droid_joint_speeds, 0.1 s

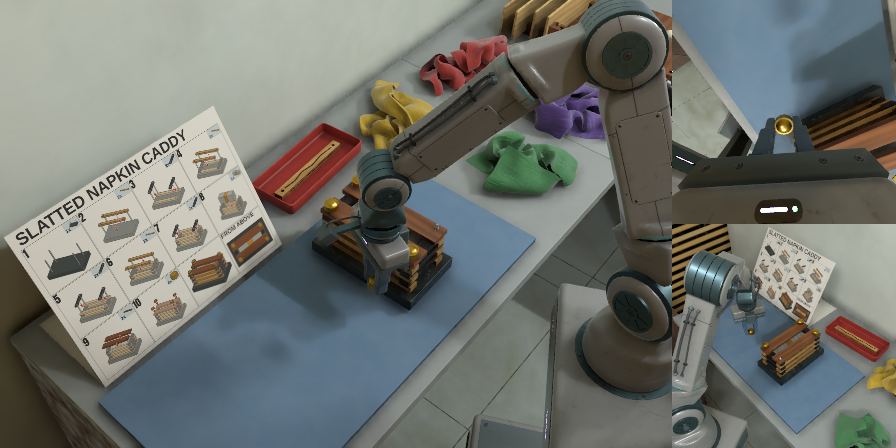R joints 41 22 48 120 -22 46 -20, 476 2 139, 1 1 -100, 65 -76 0, 24. Torso joints 501. Base. Camera 350 760 1091, 17 -66 -73, -97 -24 0

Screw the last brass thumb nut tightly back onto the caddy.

[1.01, -0.22, 0.71, 0.12, 0.12, 0.16, -2.46, 1.00, 0.000, 0.000, 0.000, 0.00]
